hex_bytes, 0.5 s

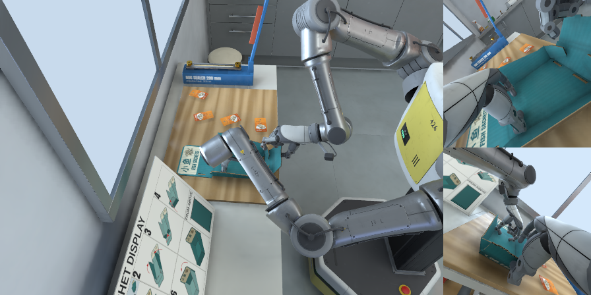R 148 849 695, -47 88 8, -87 -48 14, 29, tips 14 18 122, 16 81 124, 6 47 81, -11 44 72. L -10 913 700, 0 100 3, -12 3 -99, 22, tips 15 -24 122, 17 -78 124, 7 -47 81, -11 -43 71. Base. Camera 932, -2 76 65, 100 3 0

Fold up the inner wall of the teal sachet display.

82BB0F99B7B2805802C0780B8158048008008008008008008008008008007FC801800800800C3480C8017FE800800800800800800800800800800800800
